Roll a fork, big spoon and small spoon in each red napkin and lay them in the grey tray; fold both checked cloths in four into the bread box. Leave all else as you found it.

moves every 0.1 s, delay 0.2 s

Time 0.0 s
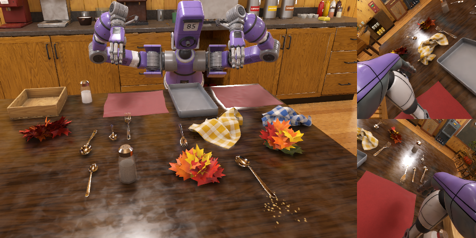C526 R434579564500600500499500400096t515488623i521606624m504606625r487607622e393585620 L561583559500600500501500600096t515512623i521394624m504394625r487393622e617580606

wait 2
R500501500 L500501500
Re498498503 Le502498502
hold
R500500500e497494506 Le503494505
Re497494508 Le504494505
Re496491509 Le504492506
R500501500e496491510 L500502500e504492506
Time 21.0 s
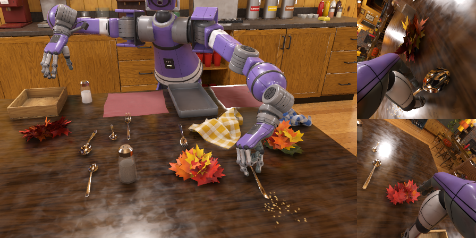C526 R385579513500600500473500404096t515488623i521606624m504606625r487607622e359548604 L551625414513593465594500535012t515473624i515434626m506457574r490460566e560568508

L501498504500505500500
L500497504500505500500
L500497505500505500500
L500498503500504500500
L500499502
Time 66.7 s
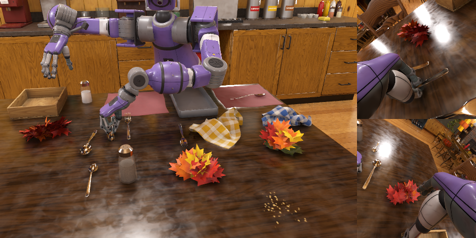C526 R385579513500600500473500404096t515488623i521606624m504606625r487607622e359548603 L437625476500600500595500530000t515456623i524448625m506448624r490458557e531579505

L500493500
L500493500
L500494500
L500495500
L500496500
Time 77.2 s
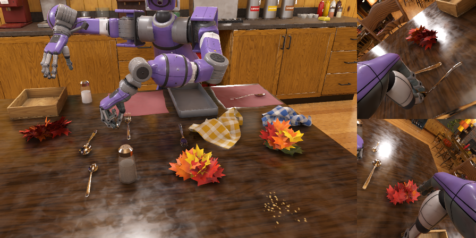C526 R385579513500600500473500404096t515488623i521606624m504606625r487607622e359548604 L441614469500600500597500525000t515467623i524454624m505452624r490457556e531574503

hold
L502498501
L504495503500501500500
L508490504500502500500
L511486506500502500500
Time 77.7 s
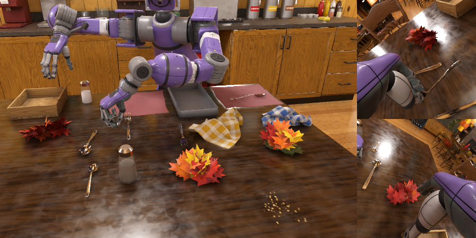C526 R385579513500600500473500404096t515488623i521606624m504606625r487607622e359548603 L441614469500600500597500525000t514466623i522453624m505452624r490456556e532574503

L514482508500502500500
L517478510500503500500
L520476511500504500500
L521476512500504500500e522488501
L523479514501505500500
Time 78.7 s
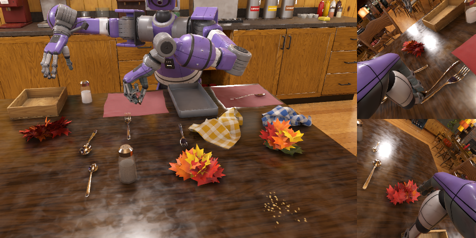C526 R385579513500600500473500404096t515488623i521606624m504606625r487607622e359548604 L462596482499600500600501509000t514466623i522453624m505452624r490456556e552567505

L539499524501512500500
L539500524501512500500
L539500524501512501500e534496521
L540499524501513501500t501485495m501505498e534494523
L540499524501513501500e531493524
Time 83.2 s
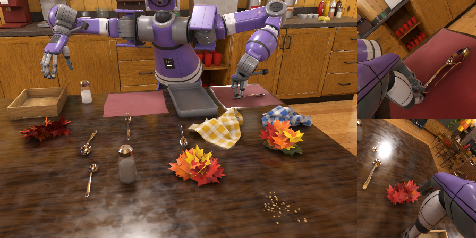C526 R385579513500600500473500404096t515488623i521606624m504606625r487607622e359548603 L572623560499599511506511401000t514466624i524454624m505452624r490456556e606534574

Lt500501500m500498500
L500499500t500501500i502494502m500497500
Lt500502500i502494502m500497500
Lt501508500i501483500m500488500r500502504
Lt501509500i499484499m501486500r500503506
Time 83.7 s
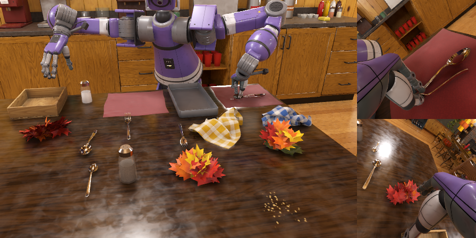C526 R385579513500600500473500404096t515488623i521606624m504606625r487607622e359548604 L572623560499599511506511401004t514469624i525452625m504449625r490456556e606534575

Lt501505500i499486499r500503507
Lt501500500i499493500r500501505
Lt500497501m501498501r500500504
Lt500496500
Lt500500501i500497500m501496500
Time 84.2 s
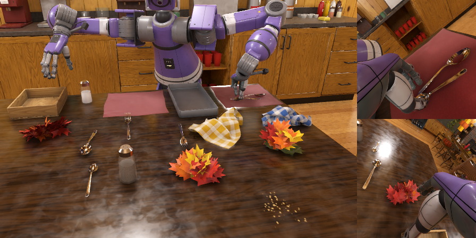C526 R385579513500600500473500404096t515488623i521606624m504606625r487607622e359548604 L572622560499599511506511401027t515476624i524434625m505435625r490460564e606534575

L500498500t500501500
L500496500m500497500
L500493499
L500491499e500500506
L499487497
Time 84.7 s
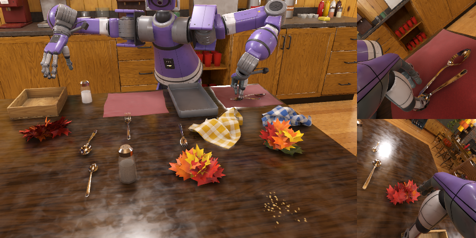C526 R385579513500600500473500404096t515488623i521606624m504606625r487607622e359548604 L572621560499599510506511401029t515475625i524431625m506431625r490460566e606533575

L499483495
L498480491
L498479489
L498480488
L498482489
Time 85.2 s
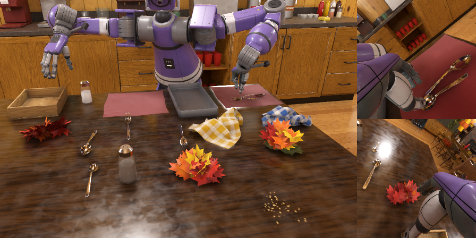C526 R385579513500600500473500404096t515488623i521606624m504606625r487607622e359548604 L571613557499599510506510401030t515475625i524431625m506431625r490460566e606532578

L498487492
L499492495
L500497497
L500499499
hold
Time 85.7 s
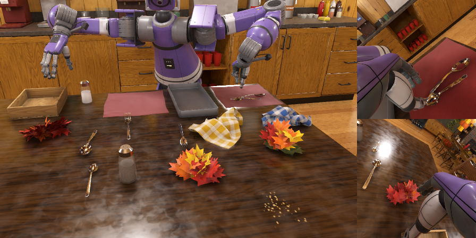C526 R385579513500600500473500404096t515488623i521606624m504606625r487607622e359548604 L570606553499599510506510401030t515475625i524431625m506431625r490460566e606533577

hold
L498498497t500505500i499495501m500495500
L496496493499498499500t500506500i499494501m500494500
L493494487499495499500i500495500
L490491481499492500500
L485489475499490500500
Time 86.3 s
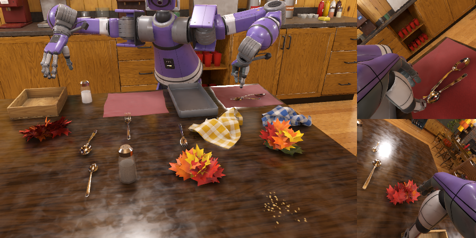C526 R385579513500600500473500404096t515488623i521606624m504606625r487607622e359548604 L569605552499599510507510401037t515479625i523427626m506427625r490460566e606533576

L482487469498488500500
L479486465498486500500
L478487464498485500500
L478490464497484500500
L478493466497484501500
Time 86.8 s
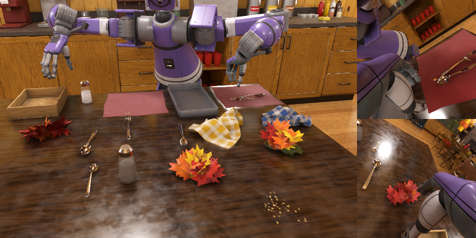C526 R385579513500600500473500404096t515488623i521606624m504606625r487607622e359548603 L560598536498600507529507405041t515481625i524425625m506425625r490460566e607540566

L477496466496484501500
L478499468496484501500
L478500469496484501500
L478500469496484502500
L477500469496484502500
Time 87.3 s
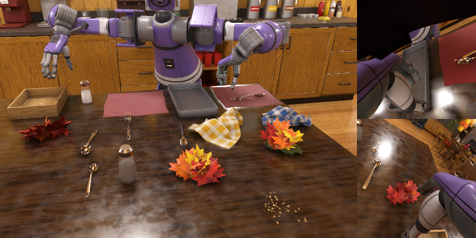C526 R385579513500600500473500404096t515488623i521606624m504606625r487607622e359548603 L548595518496600501556503417041t515481625i524425625m506425625r490460566e604550553

L477500469496484502500
L478500469496484501500
L478500469496484501500e491508483
L478500469496484501500
L478500469496484501500
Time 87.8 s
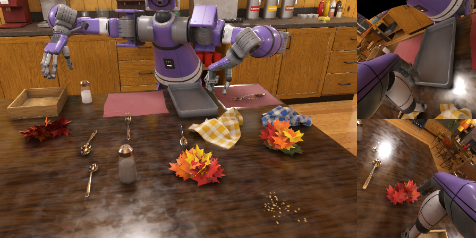C526 R385579513500600500473500404096t515488623i521606624m504606625r487607622e359548603 L536595501494600493577500437041t515481625i524425625m506425625r490460566e600557543

L478500469496484502500
L477500469496484502500
L477500469496484501500
L477500469496484501500
L477501469495484501500
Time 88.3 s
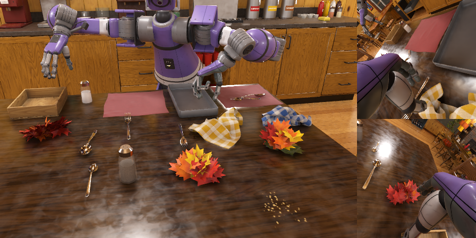C526 R385579513500600500473500404096t515488623i521606624m504606625r487607622e359548603 L524595484495599486592499462041t515481625i524425625m506425625r490460566e594562533

L478503470496484501500e487504486
L480506472496486501500e488502487
L483509474496488501500e488504488
L484513477497490500500
L486517479497492500500
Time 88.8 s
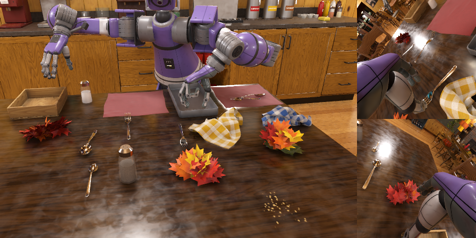C526 R385579513500600500473500404096t515488623i521606624m504606625r487607622e359548603 L512596468498598479599499489041t515481625i524425625m506425625r490460566e586565525

L488522481497493500500
L490524484498495500500
L491524486498496500500
L492523487498496500500
L493518489
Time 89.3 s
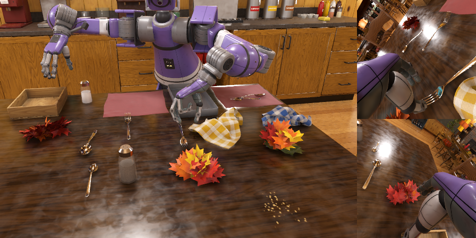C526 R385579513500600500473500404096t515488623i521606624m504606625r487607622e359549603 L505606458501597476600499502041t515481625i524425625m506425625r490460566e579570520

L494514491499498500500
L496510494499498500500
L498506497
L499503498
hold
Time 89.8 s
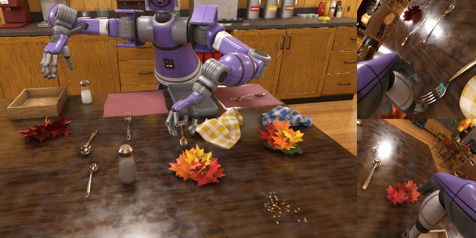C526 R385579513500600500473500404096t515488623i521606624m504606625r487607622e359549603 L502614453502597474600499507041t515481625i524425625m506425625r490460566e575574518

L500500500
hold
Lt500498500i500502500m500503500
L500502500t501494499i500501500m500502499
L500504500t501490498i499503500m500504499r500500498
L500506500t500498500i499500500m500501500r500500501
L501506500t500497500i500502500m500502500r500500499
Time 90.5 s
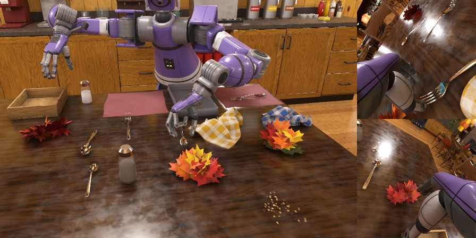C526 R385579513500600500473500404096t515488623i521606624m504606625r487607622e359549603 L502615453502596474600499507038t515479624i524426625m506427625r490460566e575574518

L501506500t499505501i501500500m500500501r500500501
L501506500
L500506500
L500506500
L500506499
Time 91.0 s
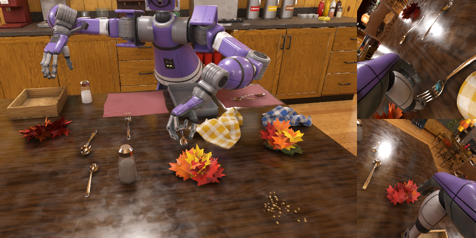C526 R385579513500600500473500404096t515488623i521606624m504606625r487607622e359549603 L502618453502596474600499507034t515477624i524428625m506428625r490460565e575576518

L501506499
L501506500
L500506500
L500506500
L500506500
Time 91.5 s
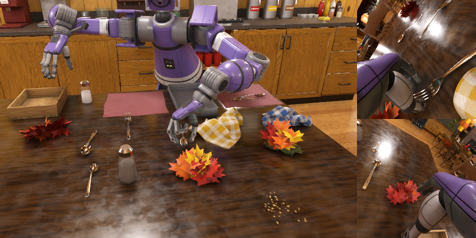C526 R385579513500600500473500404096t515488623i521606624m504606625r487607622e359549603 L503621453502596474600500507036t515479624i524427625m506428626r490460566e574577519

L500506500
L500505500
L500504500
L500503500
L500503500
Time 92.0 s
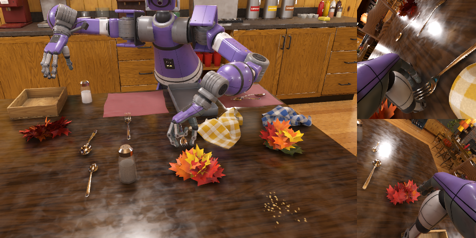C526 R385579513500600500473500404096t515488623i521606624m504606625r487607622e359549603 L503624452502597474600499507036t515479624i524427625m506428626r490460566e574578519

hold
L500500500i499500501
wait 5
Lt500499500i500503500m500502500
Lt500495500i500507500m500505500
Lm500506500
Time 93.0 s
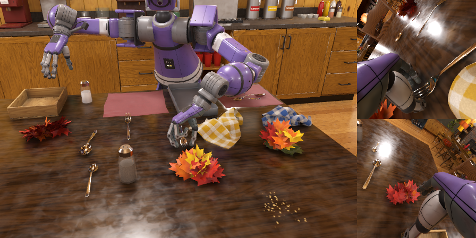C526 R385579513500600500473500404096t515488623i521606624m504606625r487607622e359549603 L503625453502597474600500507036t515479624i523428626m506428626r490460566e574578519

Lt500495500i500507499m500506500
Lt500496500i500507499m500506500
Lt500496500i500506500m500506500
Lt500496500i500505500m500506500
Lt500498499i500500499m500501499
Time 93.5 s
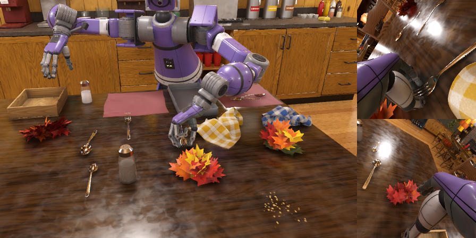C526 R385579513500600500473500404096t515488623i521606624m504606625r487607622e359549603 L503625452502597474600500507022t515473624i523437625m506436626r490460566e574578519

Lt501492498i500502499m500503498r500500499
Lr500500497
Li500503499m500504498
Lt500495499i500503499m500504499r500500497
Lr500499498
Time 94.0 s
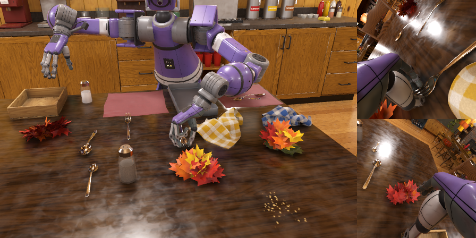C526 R385579513500600500473500404096t515488623i521606624m504606625r487607622e359549603 L503625452502596474600499507015t516469624i523439625m506439625r490459565e574578519

Lt500496499i500502500r500499498
Lt500498499i500499500m500500499r500500499
Lt500505500i500493500m500494500r500501502
Lt500510501i501488501m500488501r500501505
Lt500512501i500488501m500487501
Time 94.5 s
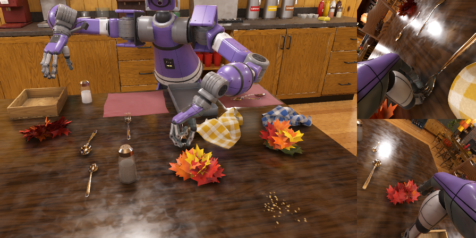C526 R385579513500600500473500404096t515488623i521606624m504606625r487607622e359549603 L503625452502596474600500507011t515467623i524442625m506441625r490459561e574578519

L500500499t499511501m500492501
Lt499508500i500496500m500497500
L500500500i500498500
Lt500499500
L500499500
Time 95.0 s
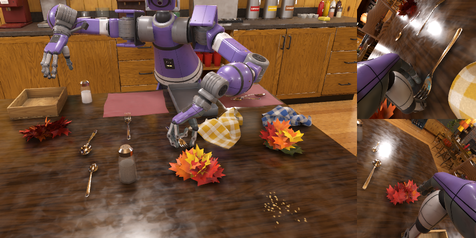C526 R385579513500600500473500404096t515488623i521606624m504606625r487607622e359549603 L503625452502597474600499507037t515480624i524429625m506428625r490460566e574578519

L500498500
L500496500
L500495501502500500500
L500492502504500501500
L499489504507500501500
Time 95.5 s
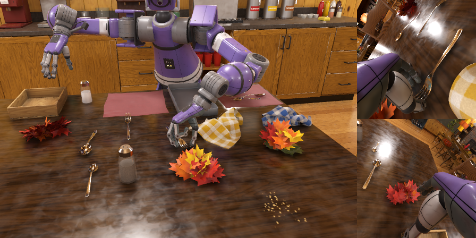C526 R385579513500600500473500404096t515488623i521606624m504606625r487607622e359549603 L503624452502597474600499507037t515479624i524428625m506428625r490460566e574578519

L500486506509500501500
L499484508511500501500
L500485507511499501500
L500486506511499501500
L500490505508500500500
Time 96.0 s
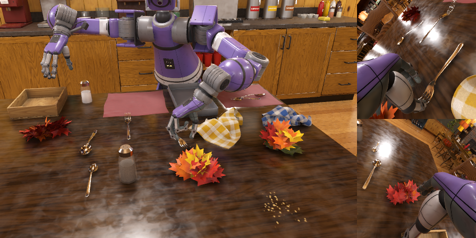C526 R385579513500600500473500404096t515488623i521606624m504606625r487607622e359549603 L502618456501599487600500507037t515479624i524428625m506428625r490460566e573576517

L499493504506500500500
L499497502
hold
L501500500
hold
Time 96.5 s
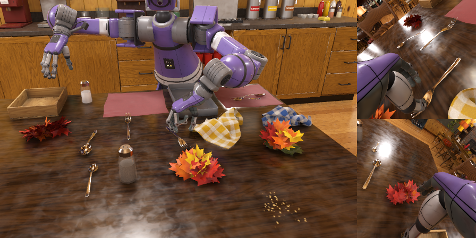C526 R385579513500600500473500404096t515488623i521606624m504606625r487607622e359549603 L502613458500600500600500507037t515479624i524427625m506428625r490460566e570574515

hold
Lt500501501i500497501m500502499
Lt500510502i498488502m499513492
Lt500522501i496480501m499522476
Lt500526499i493474498m500526460
Lt500523497i496481498m499515462
Lt500514497i498487497m501506478
